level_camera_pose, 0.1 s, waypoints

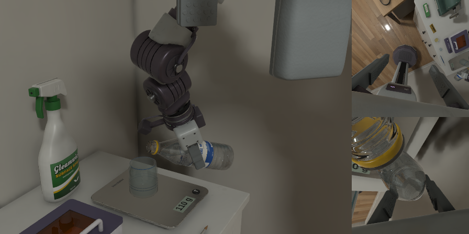R 46 426 836, 27 87 41, -31 -32 90, 59. L 28 24 185, 0 100 0, -27 0 96, 104. Camera 508, 0 37 93, 100 0 0
R511606459527587541469468590059 L507506296500600500473500596104

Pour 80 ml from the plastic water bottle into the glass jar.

R512603459538580546465466588052
